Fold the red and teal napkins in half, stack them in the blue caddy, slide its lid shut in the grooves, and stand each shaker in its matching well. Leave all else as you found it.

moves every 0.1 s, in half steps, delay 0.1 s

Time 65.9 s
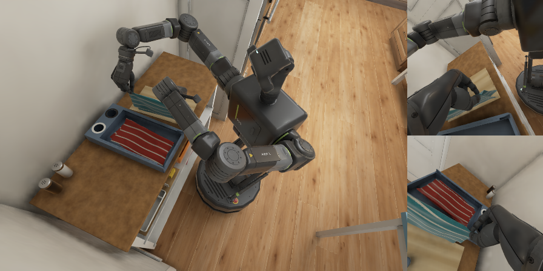C558 R428669403504600500463501407000t514537624i517550625m506545563r490543556l478541551e490632479 L486669384501600500475500403000t514459623i517445624m506455563r490457556l478458551e525630303

R472550446499510502500 L466550425500510500500e496540476
R475552446499508502500 L469554431500508500500e498540477
R476556447500506503500 L474558437499506502500
R479560449 L477560443
R481558451 L481560448
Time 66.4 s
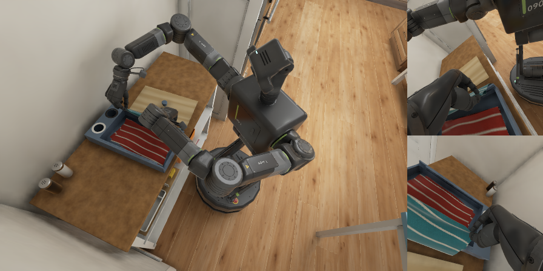C558 R421683390504600500457501410000t514537624i517550625m506545563r490543556l478541551e482628469 L478683367501600500469500405000t514459623i517445624m506455563r490457556l478458551e525639295

R484558450 L482560449
R482552449 L484552450e504528485
R482546449 L482544449
R482532452 L482532452
R484526453 L484528453
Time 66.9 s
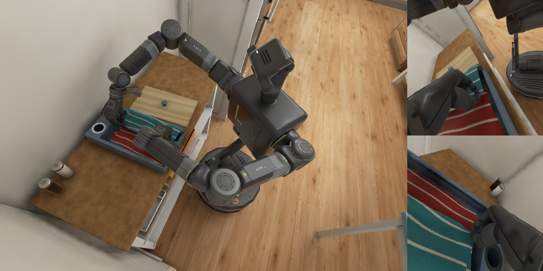C558 R416697378503600500457501410000t514537624i517550625m506545563r490543556l478541551e474628457 L472697354501600500469500405000t514459623i517445624m506455563r490457556l478458551e525648290

R486516455 L486518455
R486512457500500500500 L486514457
R488508461 L488510461
R490508468 L488508467
R495504481 L494502479
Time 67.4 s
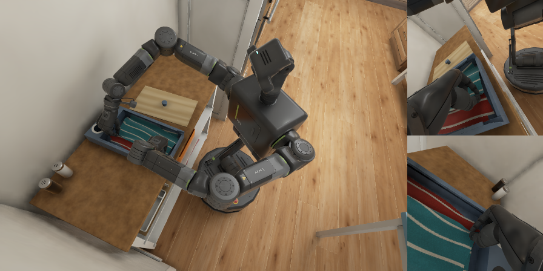C558 R412702367504600500457501410000t514537624i517550625m506545563r490543556l478541551e469630446 L468702343501600500469500405000t514459623i517445624m506455563r490457556l478458551e526652289

R499498492
hold
hold
hold
R499496494t502511496i502491496 L499496494t502491497i501508497l500500501
